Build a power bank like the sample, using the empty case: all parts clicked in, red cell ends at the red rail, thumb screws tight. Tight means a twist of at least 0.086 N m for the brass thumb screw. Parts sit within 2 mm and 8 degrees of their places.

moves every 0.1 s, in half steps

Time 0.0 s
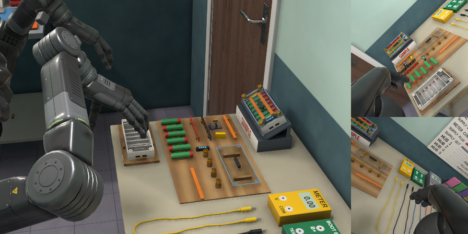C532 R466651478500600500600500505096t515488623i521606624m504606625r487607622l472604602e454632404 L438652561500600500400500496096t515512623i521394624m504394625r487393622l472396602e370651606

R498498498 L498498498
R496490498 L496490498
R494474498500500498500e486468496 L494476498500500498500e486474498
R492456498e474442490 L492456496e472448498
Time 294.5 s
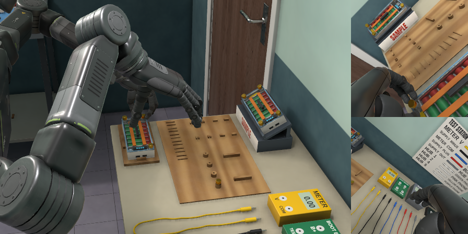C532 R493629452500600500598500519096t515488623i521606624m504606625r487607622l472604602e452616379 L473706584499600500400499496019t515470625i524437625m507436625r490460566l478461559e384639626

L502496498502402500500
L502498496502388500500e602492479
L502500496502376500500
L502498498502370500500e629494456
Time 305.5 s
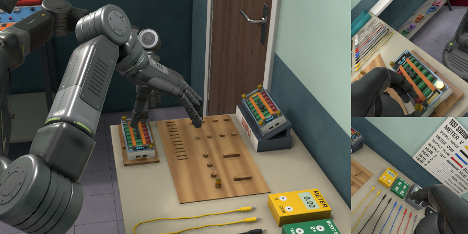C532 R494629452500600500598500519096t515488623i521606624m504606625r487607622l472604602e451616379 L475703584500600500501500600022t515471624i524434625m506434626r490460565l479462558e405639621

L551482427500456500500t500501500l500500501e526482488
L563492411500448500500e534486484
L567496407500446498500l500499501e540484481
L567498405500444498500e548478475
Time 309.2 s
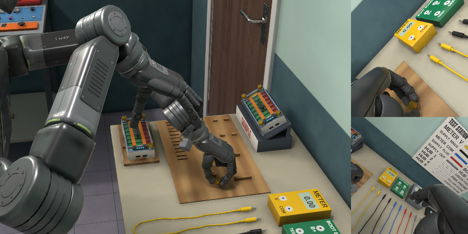C532 R494629452500600500598500519096t515488623i521606624m504606625r487607622l472604602e451616379 L528712510500600500400500507011t515467624i524441626m506441625r490460566l478461559e455636568

Lt501492497i499505498m500505498r500500499
Lt502482494i498510497m500510496r500500497l501500497
Lt501485494i498508497
Lt501484494i498509497r500500497
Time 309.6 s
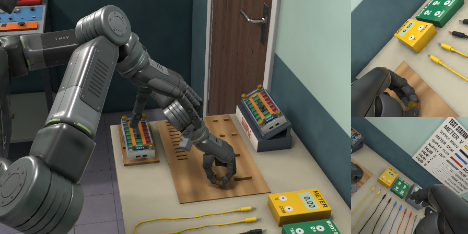C532 R494629452500600500598500519096t515488623i521606624m504606625r487607622l472604602e451616379 L528712510500600500400500507006t516464623i524443625m507442625r490460564l479461557e455636568

Lt501486495i498508497r500500497l501500498
L496496500t501487495r500500497l500500498
L496494500t501488496i499507497m499508496r500500497l500500498
L498482500t501489497i499506498r500500497l500500498
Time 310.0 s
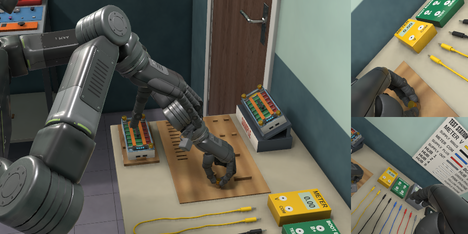C532 R494629452500600500598500519096t515488623i521606624m504606625r487607622l472604602e451616379 L528712510500600500400500507006t515464623i524443625m506443625r490460560l479461555e455636568

L498468502m499507497l500499498
L486448508500494498500t501489496r500499498l500499498
L464434517500480500500
L438436531500462500500t501490497m500506498r500499498l500499499e480444532
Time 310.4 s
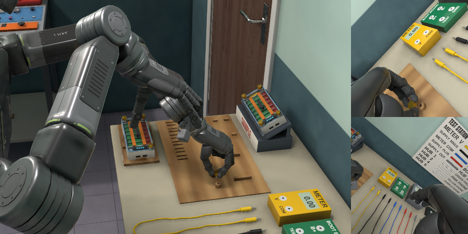C532 R494629452500600500598500519096t515488623i521606624m504606625r487607622l472604602e451616379 L525704511500600500400500502006t515464623i524443625m506443625r490459558l479460552e453630571

L411458543500446500500t501490497r499499499l500499499e478450534
L397482551500436500500m500506497r499499499e480462530
L391494554500432500500e482470526
L389498554500430502500e486480520
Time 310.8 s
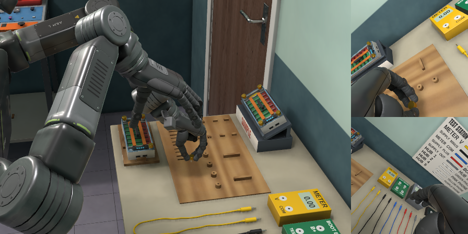C532 R493629452500600500598500519096t515488623i521606624m504606625r487607622l472604602e451616379 L508698520501600500407501464007t515465624i524443625m506443625r490458557l478459551e449622577

L389500554500430502500t500490497i499505498m500505498r500498499e488486518
L389500554500430502500e490492516
L389500554502432502500e492498514
L389500554502432502500m500505497e492502516
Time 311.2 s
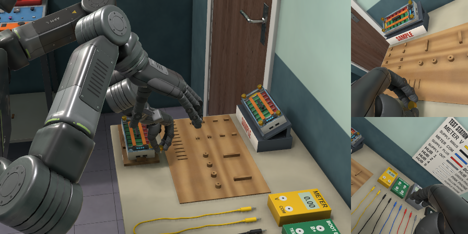C532 R493629452500600500598500519096t515488623i521606624m504606625r487607622l472604602e451615378 L486698530501600499433500426007t515465624i524443625m506443625r490457556l478459551e447620581

L389502554500432502500e490504520
L405508547500440502500
L432518533500456502500
L458520519502474502500t501488496m500507497
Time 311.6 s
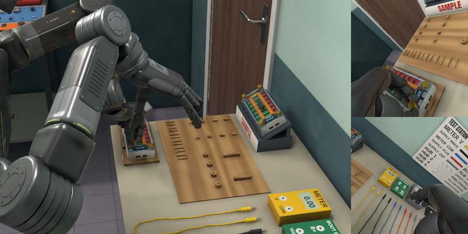C532 R494629452500600500598500519096t515488623i521606624m504606625r487607622l472604602e451616379 L470699538501600499463500407007t515465624i524443625m506443625r490457556l478459551e445622585

L480512510502488502500t501486496i499507498m500508497
hold
hold
Lt501490496i498505498m499507497
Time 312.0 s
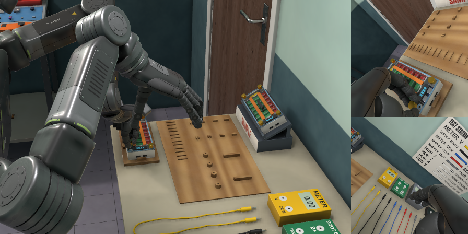C532 R494629452500600500598500519096t515488623i521606624m504606625r487607622l472604602e451616379 L467702540501600500470500404006t515464624i524444625m507443625r490457556l478459551e445623585

L498500502t501494498i499503499m499504498
L500504502498496502500t500496499i499502500
L502510504498490502500m500503499r500501501l500500501
L502510504500486502500i499503499
